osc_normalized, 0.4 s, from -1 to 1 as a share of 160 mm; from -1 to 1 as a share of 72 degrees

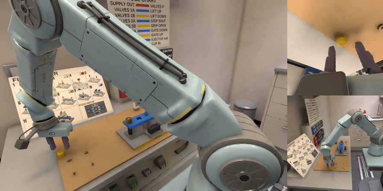R 530 271 53, 0 -1 -100, -61 -79 1, 41. Base. Camera -29 252 410, 76 -53 -37, -59 -80 -6

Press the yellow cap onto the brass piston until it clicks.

[-0.008, -0.011, -0.174, 0.000, 0.000, 0.000, -0.14, 0.000, 0.000, 0.000]
